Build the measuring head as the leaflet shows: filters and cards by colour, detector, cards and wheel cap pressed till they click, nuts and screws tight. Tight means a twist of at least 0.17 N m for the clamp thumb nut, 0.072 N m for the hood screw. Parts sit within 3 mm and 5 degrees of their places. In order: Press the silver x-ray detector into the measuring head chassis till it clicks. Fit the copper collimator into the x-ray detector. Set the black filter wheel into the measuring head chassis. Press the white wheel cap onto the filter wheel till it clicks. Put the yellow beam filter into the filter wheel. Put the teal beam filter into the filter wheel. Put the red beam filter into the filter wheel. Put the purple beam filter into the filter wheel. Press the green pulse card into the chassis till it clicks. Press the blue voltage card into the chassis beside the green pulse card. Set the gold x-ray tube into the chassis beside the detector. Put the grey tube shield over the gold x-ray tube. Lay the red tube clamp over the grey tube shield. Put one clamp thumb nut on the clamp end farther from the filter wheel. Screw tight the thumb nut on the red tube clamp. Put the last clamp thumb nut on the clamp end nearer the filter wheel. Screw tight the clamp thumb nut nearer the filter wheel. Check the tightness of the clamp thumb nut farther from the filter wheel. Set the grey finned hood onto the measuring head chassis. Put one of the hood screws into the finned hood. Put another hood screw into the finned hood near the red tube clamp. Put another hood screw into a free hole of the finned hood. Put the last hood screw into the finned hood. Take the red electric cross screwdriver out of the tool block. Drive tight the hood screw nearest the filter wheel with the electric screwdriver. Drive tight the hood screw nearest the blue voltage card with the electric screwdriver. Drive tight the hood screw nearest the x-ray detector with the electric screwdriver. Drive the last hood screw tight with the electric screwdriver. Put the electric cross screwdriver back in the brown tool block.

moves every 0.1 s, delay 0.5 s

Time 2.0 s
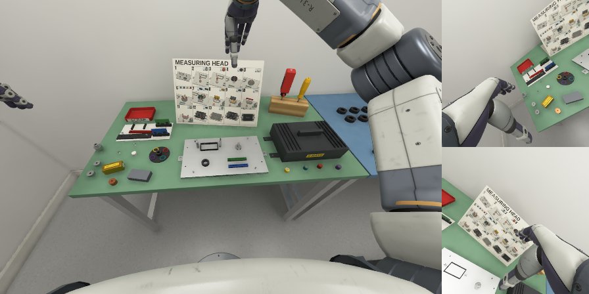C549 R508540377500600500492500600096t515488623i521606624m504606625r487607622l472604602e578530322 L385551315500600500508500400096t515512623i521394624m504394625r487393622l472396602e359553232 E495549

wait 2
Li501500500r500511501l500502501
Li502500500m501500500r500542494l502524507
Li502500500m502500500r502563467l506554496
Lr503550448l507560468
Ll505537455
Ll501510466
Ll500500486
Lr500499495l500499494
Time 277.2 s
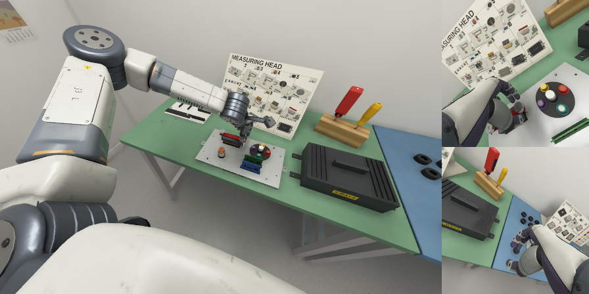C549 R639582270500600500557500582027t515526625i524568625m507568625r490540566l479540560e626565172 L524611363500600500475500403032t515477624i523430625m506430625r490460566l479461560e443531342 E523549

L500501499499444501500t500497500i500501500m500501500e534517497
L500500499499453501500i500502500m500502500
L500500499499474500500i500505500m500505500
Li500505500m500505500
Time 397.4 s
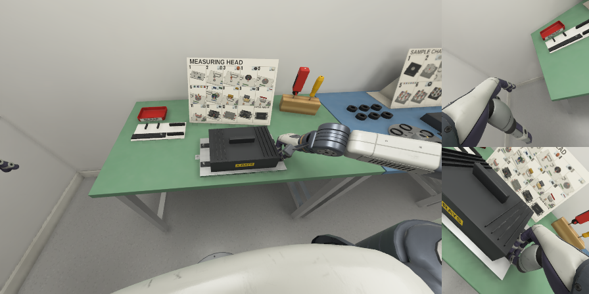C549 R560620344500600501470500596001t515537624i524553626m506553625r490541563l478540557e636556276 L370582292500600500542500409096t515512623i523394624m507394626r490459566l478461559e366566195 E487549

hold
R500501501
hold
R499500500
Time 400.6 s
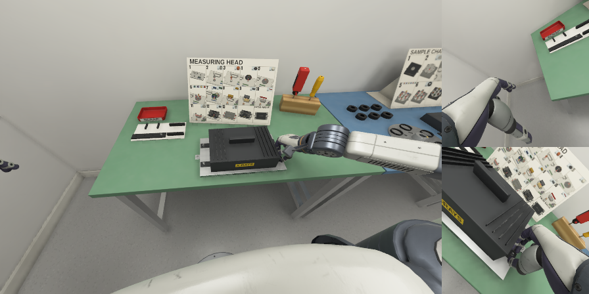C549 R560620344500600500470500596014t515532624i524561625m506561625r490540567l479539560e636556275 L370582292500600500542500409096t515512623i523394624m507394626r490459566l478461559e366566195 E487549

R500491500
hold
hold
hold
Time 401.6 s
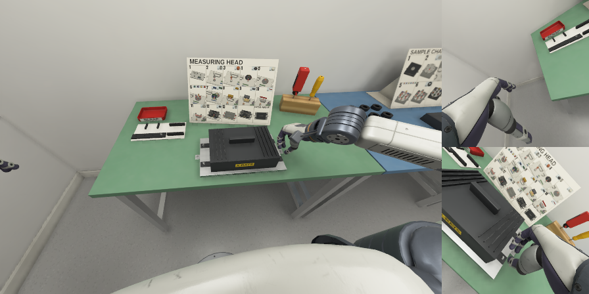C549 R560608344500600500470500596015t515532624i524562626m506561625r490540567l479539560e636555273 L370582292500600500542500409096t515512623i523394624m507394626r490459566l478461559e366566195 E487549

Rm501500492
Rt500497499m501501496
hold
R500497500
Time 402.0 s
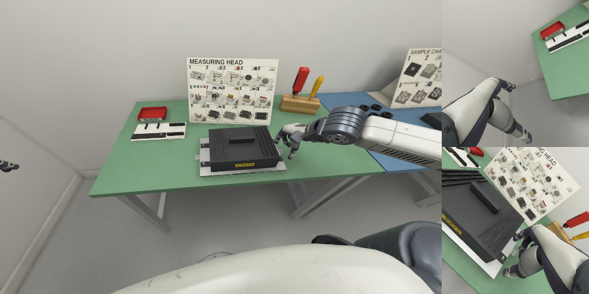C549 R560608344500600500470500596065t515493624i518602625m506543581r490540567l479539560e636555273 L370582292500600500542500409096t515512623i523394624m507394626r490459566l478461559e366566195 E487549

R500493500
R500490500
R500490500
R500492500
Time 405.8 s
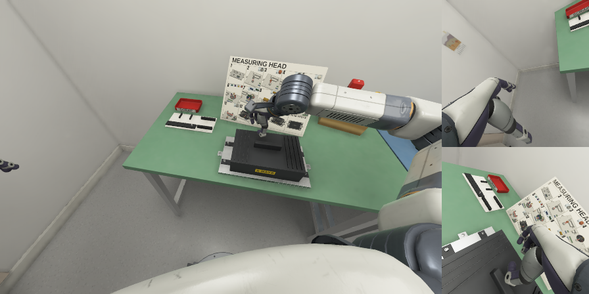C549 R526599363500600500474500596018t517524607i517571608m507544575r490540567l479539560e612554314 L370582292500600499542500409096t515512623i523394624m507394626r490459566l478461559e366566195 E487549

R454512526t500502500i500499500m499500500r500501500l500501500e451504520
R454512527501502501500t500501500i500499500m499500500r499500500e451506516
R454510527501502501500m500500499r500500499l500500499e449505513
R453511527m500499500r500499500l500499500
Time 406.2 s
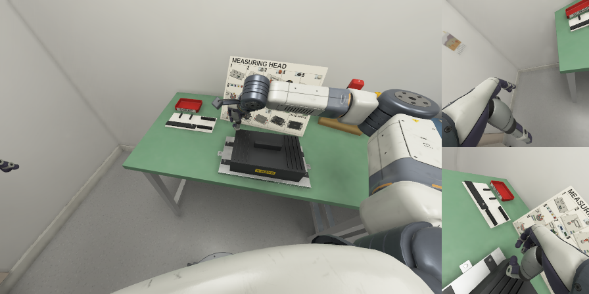C549 R508603374500600500475500597009t518530607i518564608m507544575r490540567l479539560e592556328 L370582292500600499542500409096t515512623i523394624m507394626r490459566l478461559e366565195 E487549

R454511526501501500500t500501500i500499500m500500499r500500499l500500499
R457512525t501501500m500500501r500500501l500500501
R463513522501501501500t501502500m500500499r500501499l500500499
R477516514i500501500m500500501r500500501l500500501
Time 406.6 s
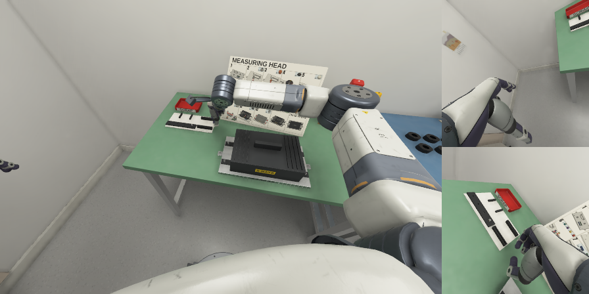C549 R488609385500600500477500597009t517529606i518562608m506544574r490540566l479540560e570558336 L370582292500600499542500409096t515512623i523394624m507394626r490459566l478461559e366566195 E487549

R490517507
R498512503t500501500
hold
hold
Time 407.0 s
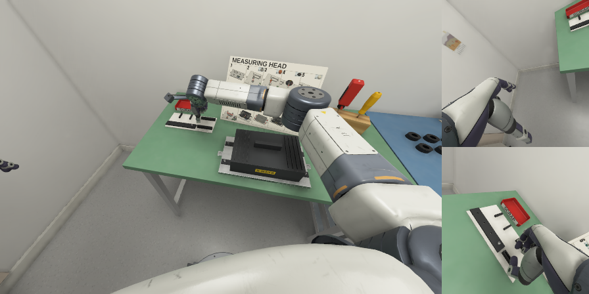C549 R468613395501600499479501598008t517530606i518561608m506544573r490540565l479539559e547561337 L370582292500600499542500409096t515512623i523394624m507394626r490459566l478461559e366566195 E487549

hold
R501507500
R501513501500500499500
R501515501e497504499
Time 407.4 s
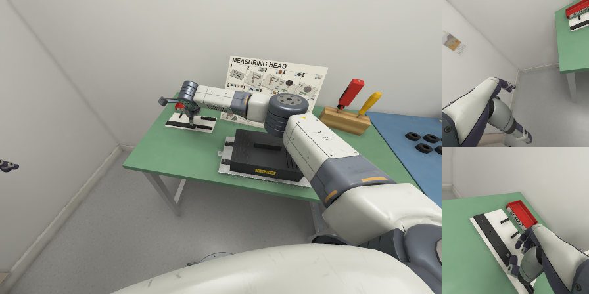C549 R463619398500600500479500598007t518531606i518562608m506544574r490540566l478539560e543564336 L370582292500600500542500409096t515512623i523394624m507394626r490459566l478461559e366566195 E487549

R499513500e497504499
R500511500e499505499
R500508500e498503500
R500507500
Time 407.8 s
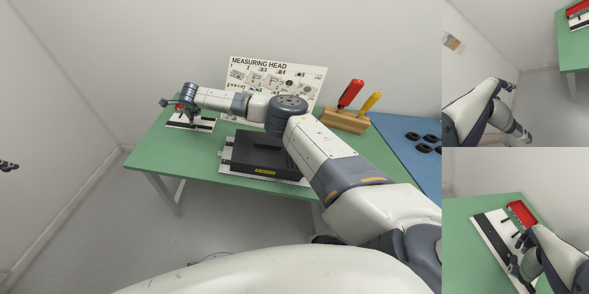C549 R464623398500600500479500598007t518531606i518562608m506544574r490540566l478539560e543566336 L370582292500600500542500409096t515512623i523394624m507394626r490459566l478461559e366566195 E487549

R500506500
R500504500
hold
hold
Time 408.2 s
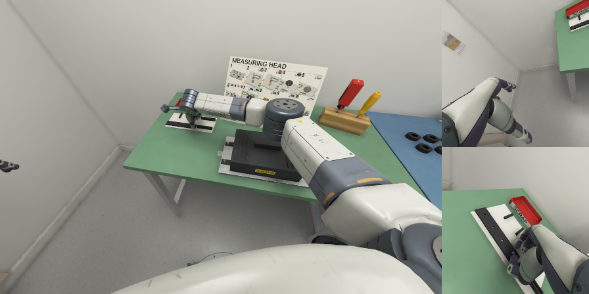C549 R464627399501600500479500598007t518531606i518562608m506544574r490540566l478539560e542567335 L370582292500600500542500409096t515512623i523394624m507394626r490459566l478461559e366566195 E487549

R500498500
R500495500t500505500i500496501
hold
Ri501495500
Ri501494500
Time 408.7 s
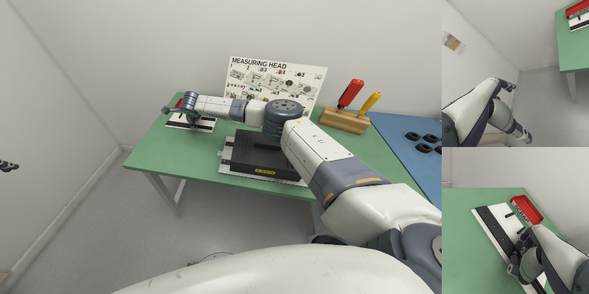C549 R464628399500600500479500598006t518532606i518562607m506544574r490540566l478539560e542568335 L370582292500600500542500409096t515512623i523394624m507394626r490459566l478461559e366566195 E487549

Ri501495500
Rt500501500i501495500
Rt500499499i500499499r500500499l501500499
Rm500500498r500500498l501500498
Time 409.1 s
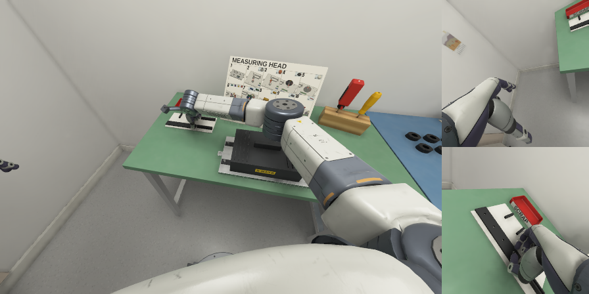C549 R464627398501600500479500598000t518536606i518559608m506544574r490540566l478539560e542567335 L370582292500600500542500409096t515512623i523394624m507394626r490459566l478461559e366566195 E487549

R500500500m500500497
R500495500t500502499i500498499r500501498l500500498
R500490500t500502500
R500485500m500500499
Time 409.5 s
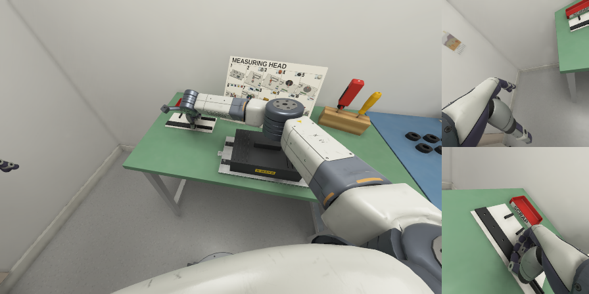C549 R464626399501600500479500598000t518536607i519555609m506544574r490540566l478539560e542567335 L370582292500600500542500409096t515512623i523394624m507394626r490459566l478461559e366566195 E487549

R500484500t500504501i500498501m500500503r500499503l500500503
R500489500l500500503
Rt500504500l500500502
Rt500500499i500499499
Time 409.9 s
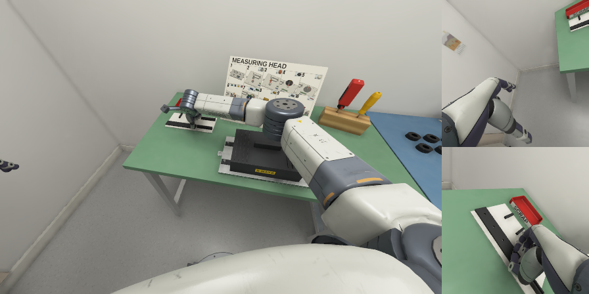C549 R464625398501600500479500598000t518536605i519553607m506544571r490541564l479539557e543566336 L370582292500600500542500409096t515512623i523394624m507394626r490459566l478461559e366566195 E487549

Rt500501499i500497498m500500499r500501499l500500499
Rm500500498r500501498l500500498
Rm500500498r500500497
R500500500i500498499m500500498r500500498l501500498
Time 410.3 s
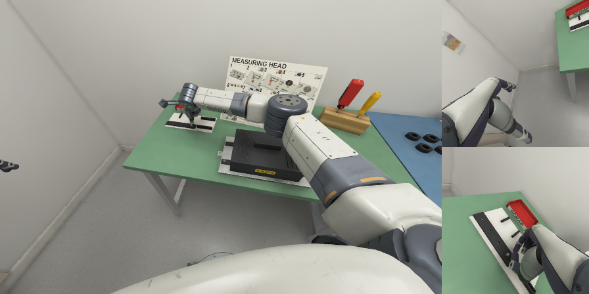C549 R464620398501600500479500598000t517539606i519552608m506543574r490540566l479539560e543564336 L370582292500600500542500409096t515512623i523394624m507394626r490459566l478461559e366566195 E487549

Rt500500499i500501500m500500499l501500499
Rt500496501i499507500m500500502r500500501l500500501
Rt500493500i499510500r500500502l500500502
Rt500493501i499509500
Rt500496500m500500501r500500502l500500501
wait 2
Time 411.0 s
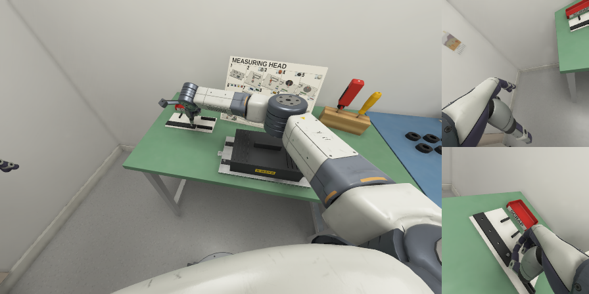C549 R464620398501600500479500598000t517538606i519553608m507543572r490540564l479539557e543564336 L370582292500600500542500409096t515512623i523394624m507394626r490459566l478461559e366566195 E487549

hold
R499501500500501498500
R499503500501501496500
R497505499501501493500
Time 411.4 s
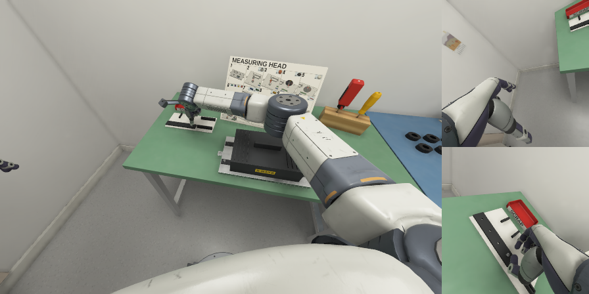C549 R464620398501600500479500598006t517532606i518562608m507543574r490540566l478539559e543564336 L370582292500600500542500409096t515512623i523394624m507394626r490459566l478461559e366566195 E487549

R497506499501502492500
R497506499502502493500
R499507500502502494500
R500507500501501496500
R500507500
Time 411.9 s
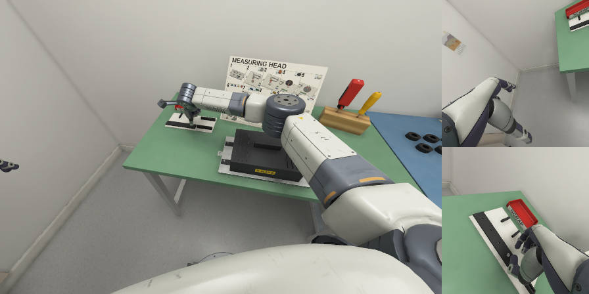C549 R464621398506600501480500598006t517532606i518562608m507543574r490540566l478539559e540564335 L370582292500600500542500409096t515512623i523394624m507394626r490459566l478461559e366566195 E487549

R501507500500500499500
R501506500
R501504500
hold
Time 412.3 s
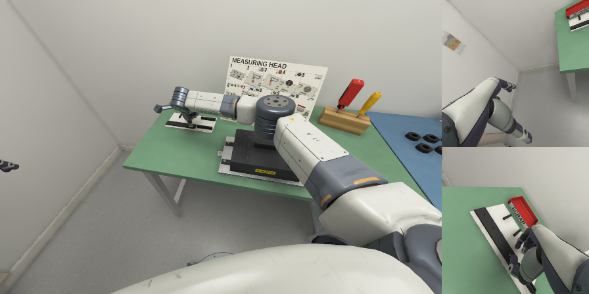C549 R463624398514599503483500599006t517532606i518562608m507543574r490540566l478539559e534565334 L370582292500600500542500409096t515512623i523394624m507394626r490459566l478461559e366566195 E487549

hold
hold
Rt500505500i500495500
hold
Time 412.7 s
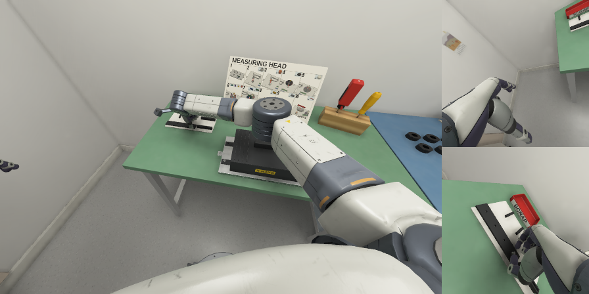C549 R463626398516599503483500599006t517532606i518562608m507543574r490540566l478539559e533566334 L370582292500600500542500409096t515512623i523394624m507394626r490459566l478461559e366566195 E487549

Ri500495500
Ri501495500
Rt500501500i501495500
Rt500498500i500499500
Rt500499499i500500499m500500499r500500499
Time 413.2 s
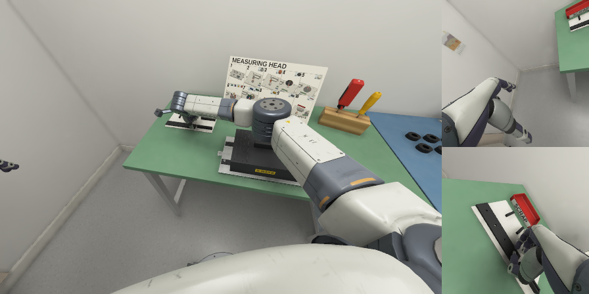C549 R463627398516599503483500599001t517535607i518559608m507543574r490540566l478539559e534566334 L370582292500600500542500409096t515512623i523394624m507394626r490459566l478461559e366566195 E487549

Rm500500498r500500498l500500498
Rt500501499i500498499r500500497
Rm500500498
Rt500502500i500498500m500500502r500500502l501500502
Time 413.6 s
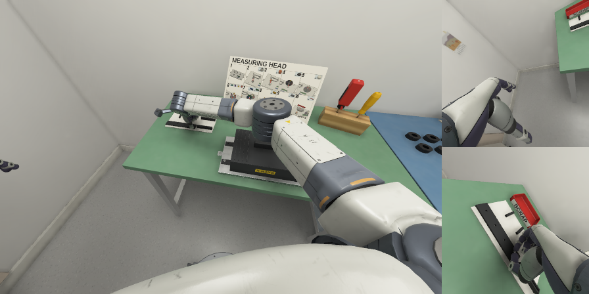C549 R463626398516599503483500599000t517535607i519555608m507543574r490540566l478539559e534566334 L370582292500600500542500409096t515512623i523394624m507394626r490459566l478461559e366566195 E487549

Ri500499500m500500502r500500502l501500501
Rm499500500r499500500
R500499500m500500498r499500498l500500498
R500497501
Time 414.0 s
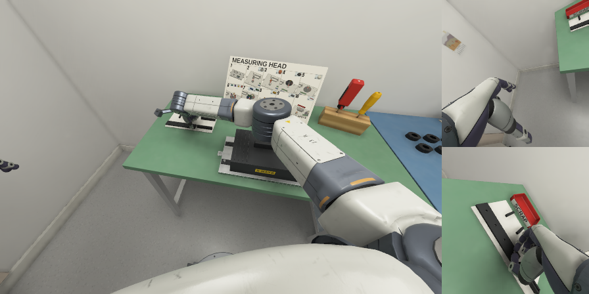C549 R463627398516599503483500599000t517535606i519555607m507543572r491540564l478539557e534566334 L370582292500600500542500409096t515512623i523394624m507394626r490459566l478461559e366566195 E487549

R499495501
R499493500
R499491499
R500487500i500498499m500500499r500501499l500501499
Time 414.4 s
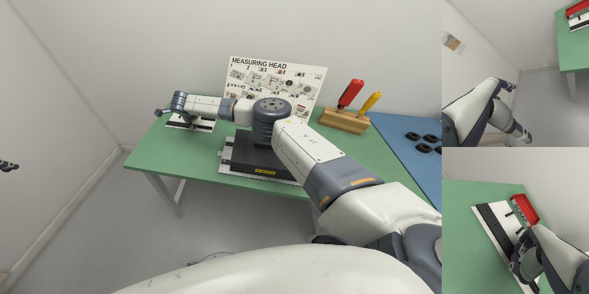C549 R463626398516599503483500599000t517536607i519555608m506543572r490540564l479539558e534566334 L370582292500600500542500409096t515512623i523394624m507394626r490459566l478461559e366566195 E487549

R500487500
hold
hold
hold
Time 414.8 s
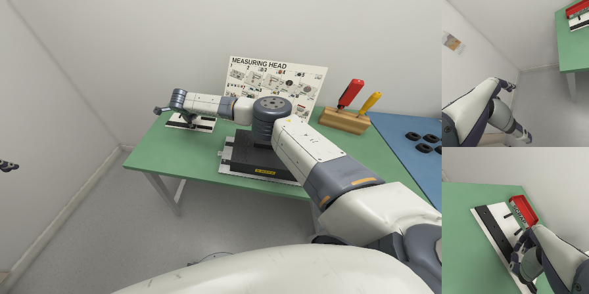C549 R463623398516599503483500599000t517536607i519555608m507543571r490540563l479539557e534565334 L370582292500600500542500409096t515512623i523394624m507394626r490459566l478461559e366566195 E487549

R500491500
R502481499
R510472496e514482505
R520469492500501501500
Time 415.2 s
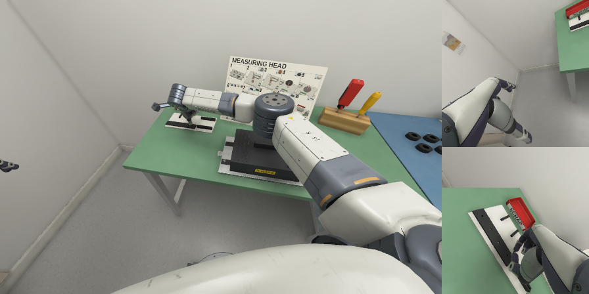C549 R463620398516599503483500599000t517536607i519555608m507543571r490541563l478540556e534563334 L370582292500600500542500409096t515512623i523394624m507394626r490459566l478461559e366566195 E487549

R534475488
R545487483499502502500
R551494481499502502500
R552496480499502502500e559496496
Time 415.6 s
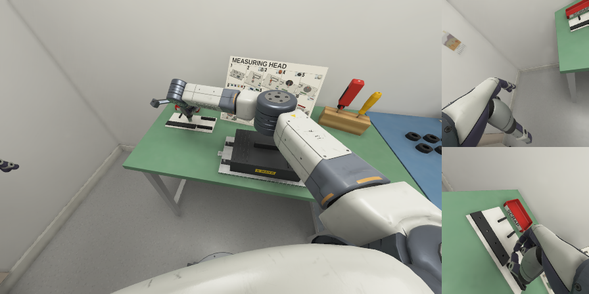C549 R465613397516599503483500599000t517536607i519554608m507543571r490541563l478540556e537559335 L370582292500600500542500409096t515512623i523394624m507394626r490459566l478461559e366566195 E487549

R552497480499502502500e556496492
R552497480e555498489
R551498480499502501500e553500485
R552498480499502502500e552499480
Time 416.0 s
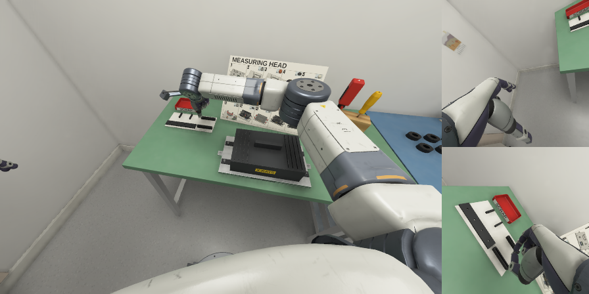C549 R482605391513599503485499599000t517536607i519554608m507543570r490541563l478540556e559555337 L370582292500600500542500409096t515512623i523394624m507394626r490459566l478461559e366566195 E487549

R551497480499502502500
R552497480499502502500
R551497480
R552498480499501501500
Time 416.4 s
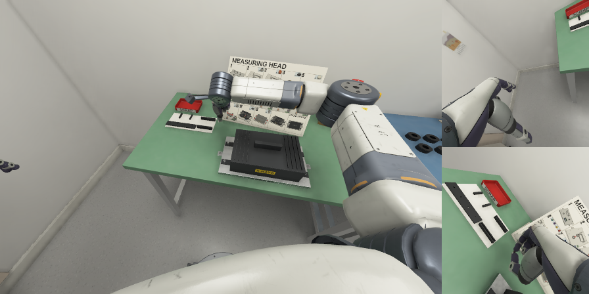C549 R507604381510599502488499599000t517536607i519554608m507543570r490541563l478540556e582554332 L370582292500600500542500409096t515512623i523394624m507394626r490459566l478461559e366566195 E487549

R551497481499502502500
R551497481499502502500
R551497480499502502500
R551497480
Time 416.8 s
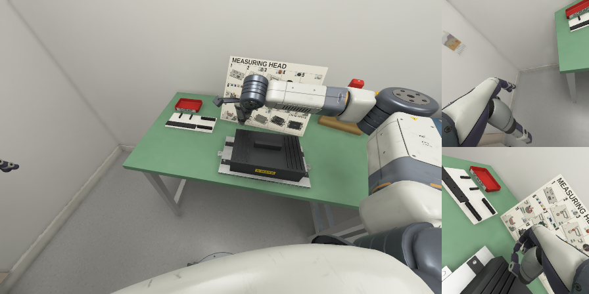C549 R526603374508600502490499600000t517536607i519554608m507543570r490541563l478540556e604555321 L370582292500600500542500409096t515512623i523394624m507394626r490459566l478461559e366566195 E487549

R550497480499502501500
R551498480499502502500
R551500481500502502500
R549505482500502502500
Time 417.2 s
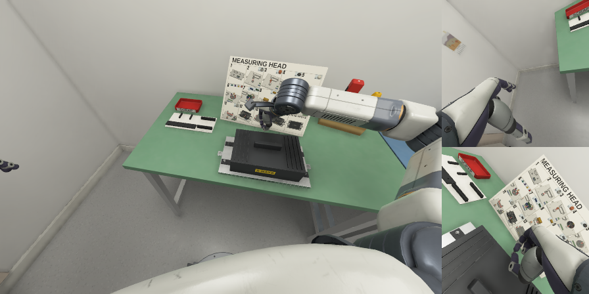C549 R551601364504600501494499600000t517536607i519554608m507543570r490541563l478540556e623555302 L370582292500600500542500409096t515512623i523394624m507394626r490459566l478461559e366566195 E487549

R541516484
R530526488499501501500e507501466 Le500501500
R519533493
R510536497
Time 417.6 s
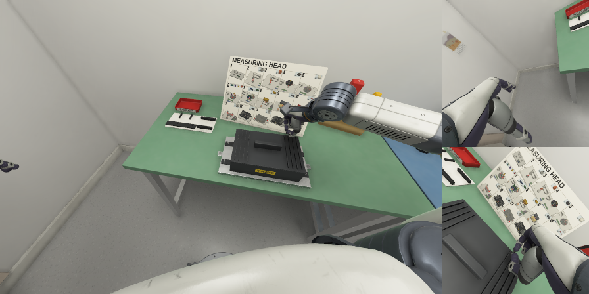C549 R570601357502600500496500600000t517536607i519554608m507543570r490541563l478540556e635554279 L370582292500600500542500409096t515512623i523394624m507394626r490459566l478461559e366566195 E487549

R504532498500500500500
R501524500
R500512500
R500504500
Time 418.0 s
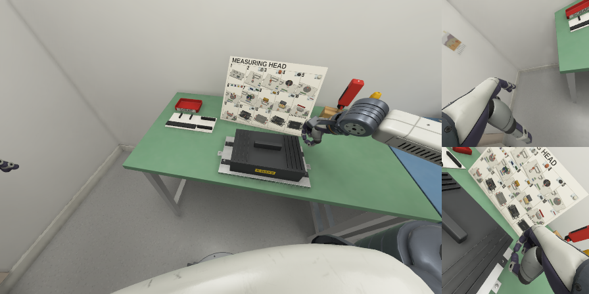C549 R584611352500600500497500600000t517536607i519554608m507543570r490541563l478540556e638554264 L370582292500600500542500409096t515512623i523394624m507394626r490459566l478461559e366566195 E487549

hold
R500500500
hold
R500503500
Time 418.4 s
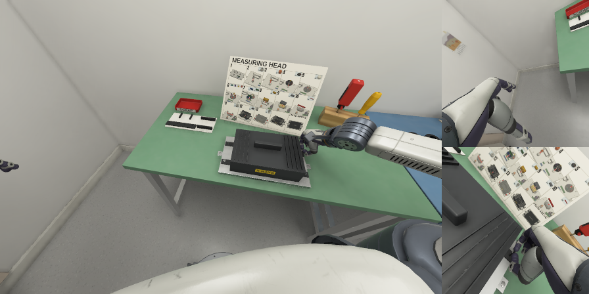C549 R585621351500600500497500600000t517536607i519554608m507543570r490541563l478540556e638554264 L370582292500600500542500409096t515512623i523394624m507394626r490459566l478461559e366566195 E487549

R501505500
hold
hold
hold
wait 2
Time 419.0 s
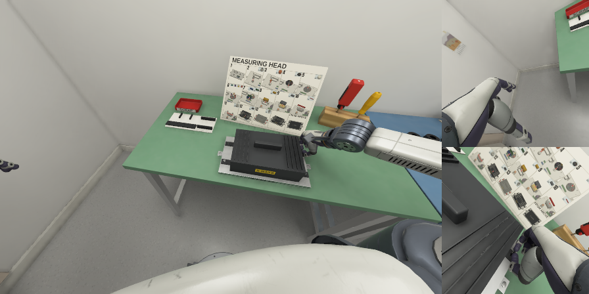C549 R585622351500600500497500600000t517536607i519554608m507543570r490541563l478540556e638554265 L370582292500600500542500409096t515512623i523394624m507394626r490459566l478461559e366566195 E487549

R499501501
hold
R500501501
hold
R499500500
R499500499
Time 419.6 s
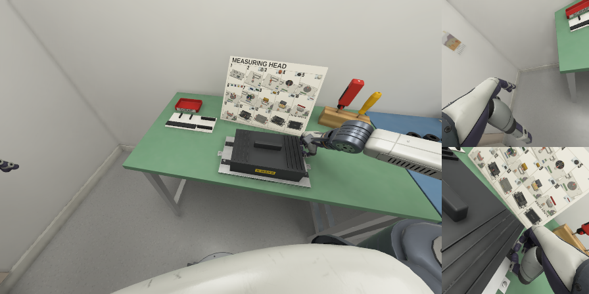C549 R585623351500600500497500600000t517536607i519554608m507543570r490541563l478540556e638554265 L370582292500600500542500409096t515512623i523394624m507394626r490459566l478461559e366566195 E487549

hold
R501501499
hold
R501501500
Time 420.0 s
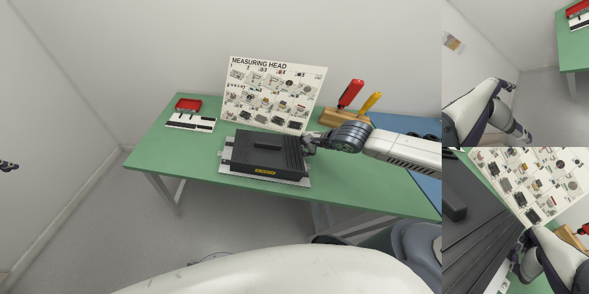C549 R585623351500600500497500600000t517536607i519554608m507543570r490541563l478540556e638554265 L370582292500600500542500409096t515512623i523394624m507394626r490459566l478461559e366566195 E487549

hold
R500500501
hold
R499500501
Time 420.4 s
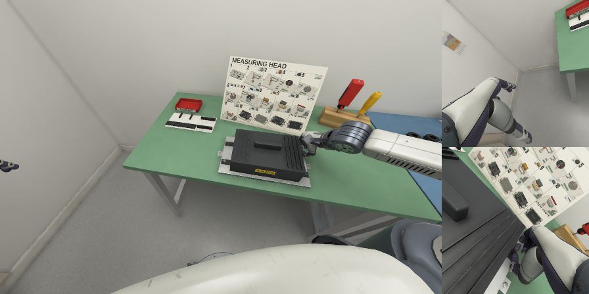C549 R585623351500600500497500600000t517536607i519554608m507543570r490541563l478540556e638554265 L370582292500600500542500409096t515512623i523394624m507394626r490459566l478461559e366566195 E487549

R499501500
hold
hold
hold
R501501500
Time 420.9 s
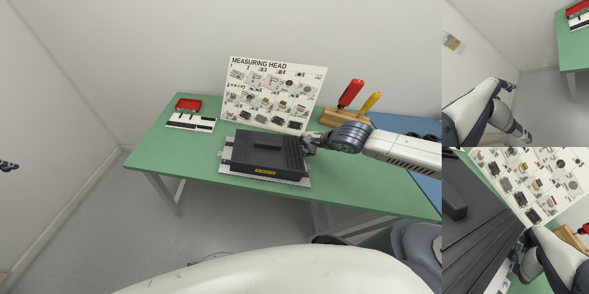C549 R585623352500600500497500600000t517536607i519554608m507543570r490541563l478540556e638554265 L370582292500600500542500409096t515512623i523394624m507394626r490459566l478461559e366566195 E487549

hold
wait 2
Ri500499500
Rt500499500i500499500
Rt500498500i500502500
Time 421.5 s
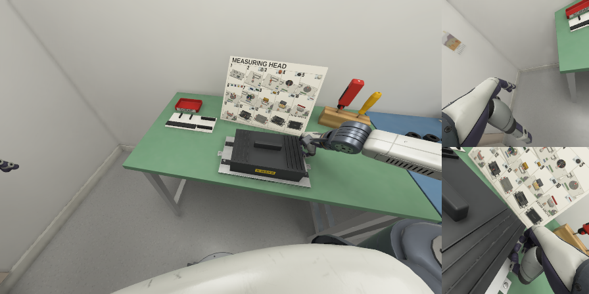C549 R585624351500600500497500600000t517536607i519554608m507543570r490541563l478540556e638554265 L370582292500600500542500409096t515512623i523394624m507394626r490459566l478461559e366566195 E487549

Rt500495502i499505500
Rt500496500i499508500m500500501r500500501l500500501
Rm500500502r500500502l500500502
hold
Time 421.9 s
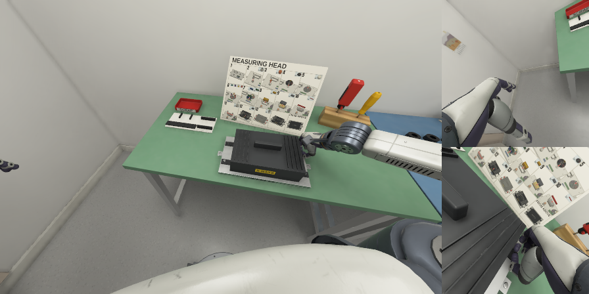C549 R585624351500600500497500600000t517535607i519554608m507543570r490541563l478540556e638554265 L370582292500600500542500409096t515512623i523394624m507394626r490459566l478461559e366566195 E487549

Rm499500502r500500502
Rm499500502l501500501
hold
hold
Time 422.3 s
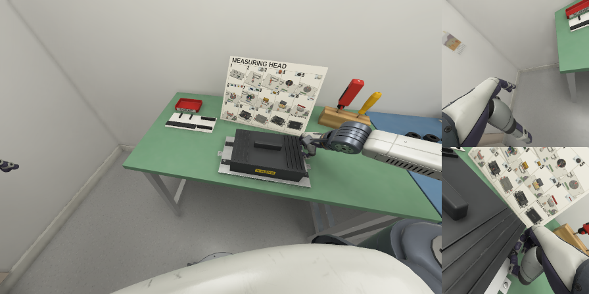C549 R585624351500600500497500600006t517531607i518561608m507543571r490541563l478540557e638554265 L370582292500600500542500409096t515512623i523394624m507394626r490459566l478461559e366566195 E487549

Rl500499501
hold
hold
R500496500r500500501
R500492500
R499490500
R499491499
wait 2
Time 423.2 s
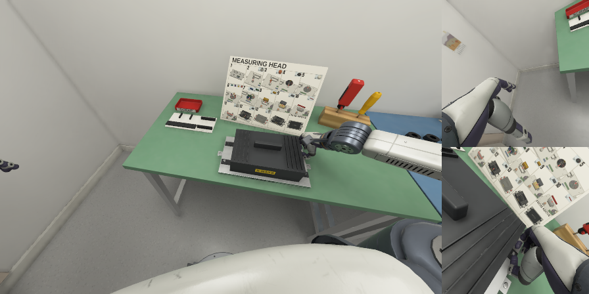C549 R585623351500600500497500600007t517531607i518562608m506543574r490541566l478539560e638554265 L370582292500600500542500409096t515512623i523394624m507394626r490459566l478461559e366566195 E487549

hold
Rt501500501i500501502m500501501
Rt501493509i499510511m500501511
Rt501480517i501525517m499515535
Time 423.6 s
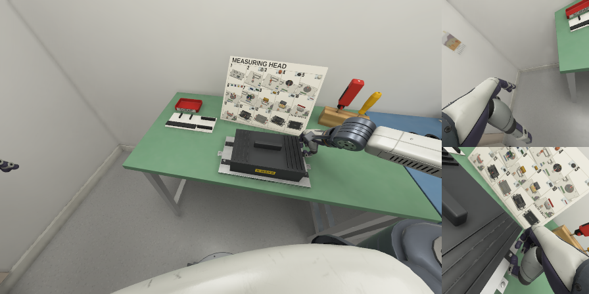C549 R585620351500600500497500600007t517531607i518562608m506543574r490541566l478539560e638554264 L370582292500600500542500409096t515512623i523394624m507394626r490459566l478461559e366566195 E487549

Rt498465515i504536512m498537546
Rt500469507i504528504m501557536
Rt498478500i505514500m502542517
Rt498489498i503506499m502526502
Ri502503499m501511499
hold
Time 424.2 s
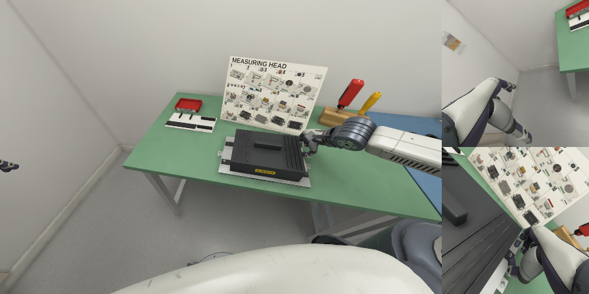C549 R585620351500600500497500600033t518517621i518582624m505549600r490541566l478539560e638554264 L370582292500600500542500409096t515512623i523394624m507394626r490459566l478461559e366566195 E487549

R501499500
R501493500
R500484500
R499472500
